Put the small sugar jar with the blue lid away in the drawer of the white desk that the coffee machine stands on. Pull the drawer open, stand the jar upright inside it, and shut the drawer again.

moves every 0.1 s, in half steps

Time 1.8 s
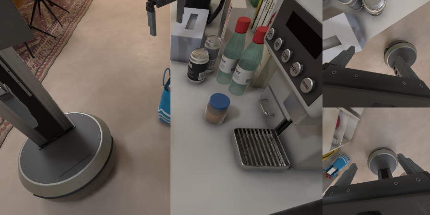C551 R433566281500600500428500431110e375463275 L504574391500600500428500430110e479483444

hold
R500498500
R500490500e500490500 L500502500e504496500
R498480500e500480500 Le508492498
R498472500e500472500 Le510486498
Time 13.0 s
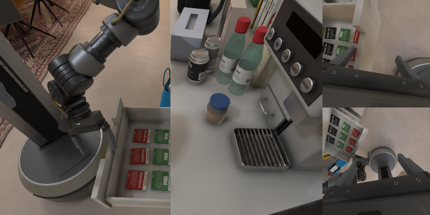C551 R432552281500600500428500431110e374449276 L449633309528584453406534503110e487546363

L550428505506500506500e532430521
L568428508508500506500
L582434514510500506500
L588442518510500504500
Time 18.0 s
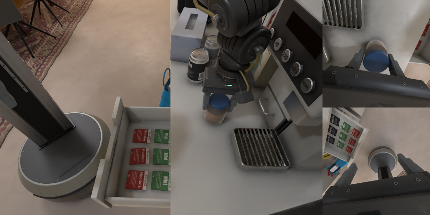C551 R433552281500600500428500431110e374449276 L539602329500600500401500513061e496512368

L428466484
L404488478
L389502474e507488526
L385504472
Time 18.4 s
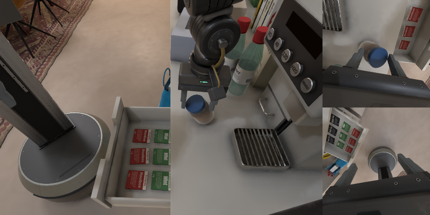C551 R433552281500600500428500431110e375449275 L522597324501600500401501513067e499506377

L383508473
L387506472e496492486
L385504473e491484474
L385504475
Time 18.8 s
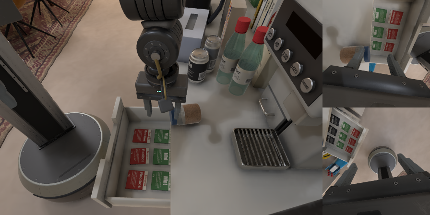C551 R433552281500600500428500431110e374449276 L498598319501600500401501513055e498504374

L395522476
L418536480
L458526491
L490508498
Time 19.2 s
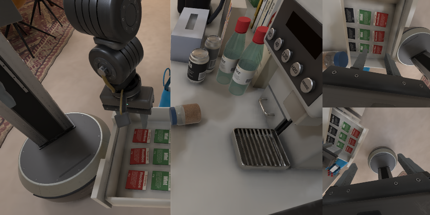C551 R433552281500600500428500431110e374449276 L481603315500600500401500513046e496508368

hold
L500498500500500500540
L500498500502502498540
L504498502502506498540
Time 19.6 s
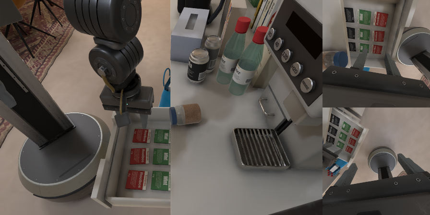C551 R433552281500600500428500431110e374449276 L481603315500600501401500513050e496508367

L510498506504514496538
L516496510508520492500
L520496510512526488500e487480472
L522496512514530488500e483468466
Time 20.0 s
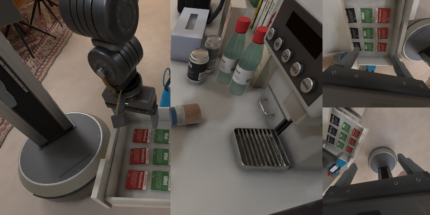C551 R433552281500600500428500431110e374449276 L484603317506600505404504527088e495506365

L522494512514534488500e483468468
L524492511514534488500
L524494511514532486500
L526494511514532486500
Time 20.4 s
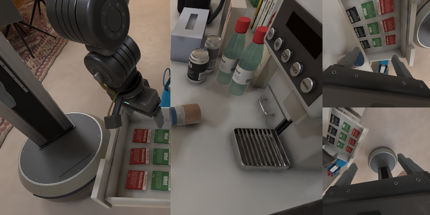C551 R433552281500600500428500431110e374449276 L489601319517598512414509550088e492501359

L524494511514534488500
L524492509512534488500
L524494511512532486500
L524494511514532486500
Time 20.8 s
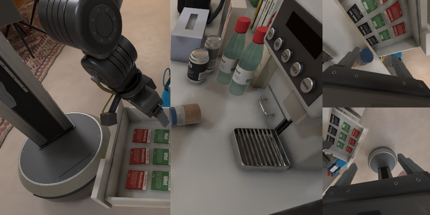C551 R433552281500600500428500431110e374449276 L495600321530594515429511570088e490499356

L524494511514532486500
L524492507514532488500e490486486
L524492509514532488500
L524492509514534486500
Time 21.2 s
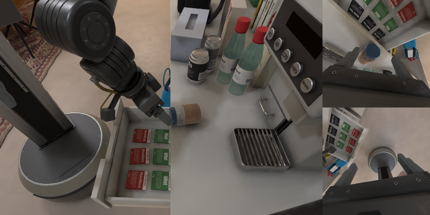C551 R433552281500600500428500431110e374449276 L500599323542589516449509586088e488497353

L524494509514534486500
L524494507512532488500
L524492507512530488500
L522492508512530488500
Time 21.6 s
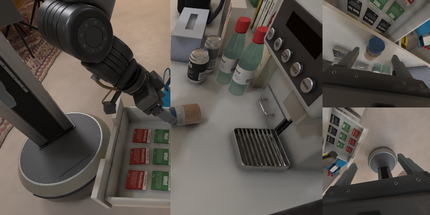C551 R433552281500600500428500431110e374449276 L505597325554583513472504596088e487496353

L516494506510524490500
L510496504506514494500
L506498502502508498500
L502500500
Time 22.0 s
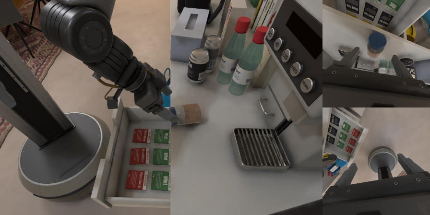C551 R433552281500600500428500431110e374449276 L508596326559580509484500599088e487495353

L500500500500500500500
hold
hold
L506510502
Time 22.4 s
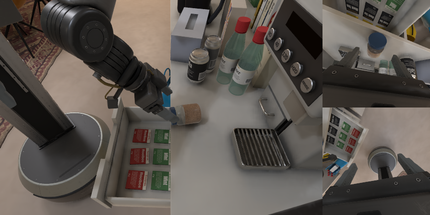C551 R433552281500600500428500431110e374449276 L508596326559580509484500599088e487496353

L514520504
L524532505
L530540503
L534544503
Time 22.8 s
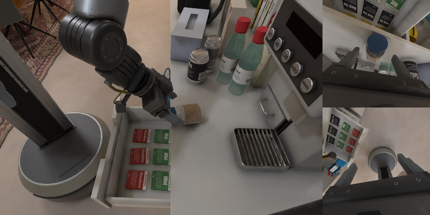C551 R433552281500600500428500431110e374449276 L512603327559580510484500599088e489501354

L532544503e514544518
L526536505e514542520
L518526506e512534520
L510512502e508520510
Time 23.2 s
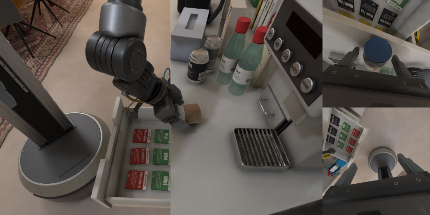C551 R433552281500600500428500431110e374449276 L518610328559580510484500599088e492509358

hold
hold
L500500500500500498460
L500500500500500498460
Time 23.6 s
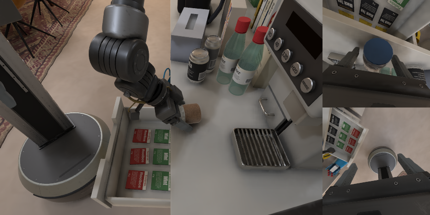C551 R432552281500600500428500431110e375449275 L519611327560580510484500599088e492510358

L500500500500500500460
hold
L500498500500500500472
hold
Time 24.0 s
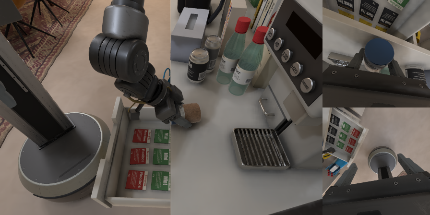C551 R433552281500600500428500431110e375449275 L519611327560580510484500599060e492510358

hold
hold
L498486500
L498474498
L492468492496496504500
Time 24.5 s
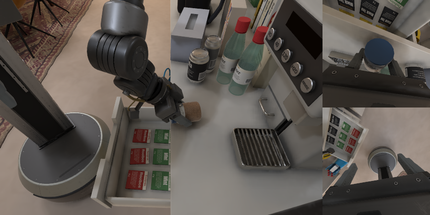C551 R433552281500600500428500431110e375449275 L518609327560580509484500599060e492508358

L484470488490492510500
L476476481484486516500
L469484475478482520500
L467488471476480521500
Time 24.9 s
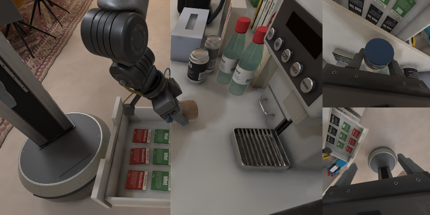C551 R433552281500600500428500431110e375449275 L514604323550586506475508596060e494504363

L465488469476480521500
L463490467476480523500
L463492469476480523500
L463496469474480523500
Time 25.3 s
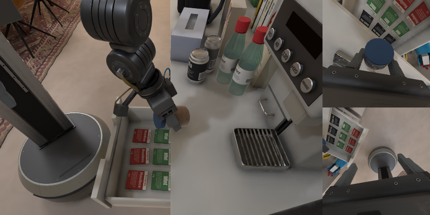C551 R433552281500600500428500431110e375449275 L506602317536593497459519589060e496503368

L463498469474480523500e509506524
L463502467474480523500e509508526
L463502465476480523500
L463500465476482523500
